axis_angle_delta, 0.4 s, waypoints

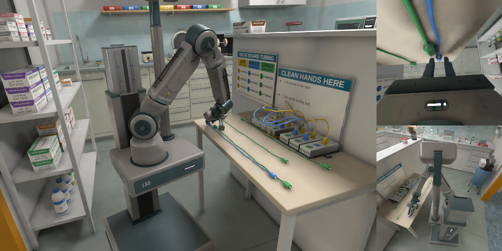R -72 428 730, -75 20 -64, -25 -97 -1, 24. Base. Camera 884 -295 1193, -79 48 -37, 53 84 -5

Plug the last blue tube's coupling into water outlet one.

position: -0.8 0.3 -0.6; rotation: -0.28 -0.96 -0.05 0.7
base: 0.0 0.0 0.0
